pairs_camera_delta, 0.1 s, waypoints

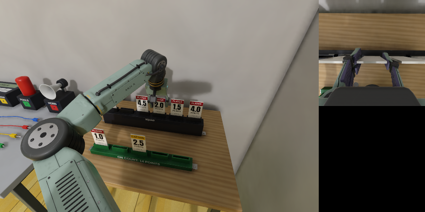R -1 -14 714, 8 55 83, 98 11 -16, 57. Camera 543, 0 -83 -56

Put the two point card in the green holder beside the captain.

position x=-8 y=-36 z=-33 rotation rx=+0.9 ry=+0.2 rz=-0.2 grip=-5
